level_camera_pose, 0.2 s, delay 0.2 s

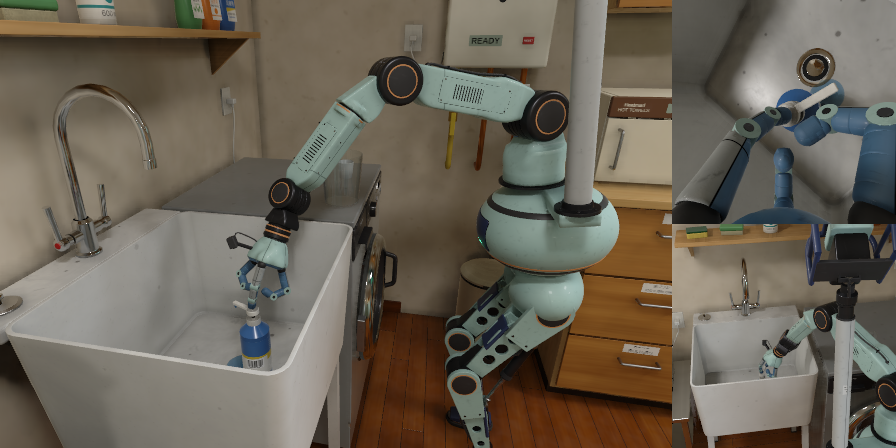R -188 539 828, -32 84 -43, 8 48 87, 10, tips 0 1 146, 17 10 109, -16 9 108. Camera 1290, 0 39 92, 100 0 0
R453635457468584457508548587010t500500500i500500500m500500500

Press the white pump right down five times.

R453640457468584457508548587009t500499500i500499499
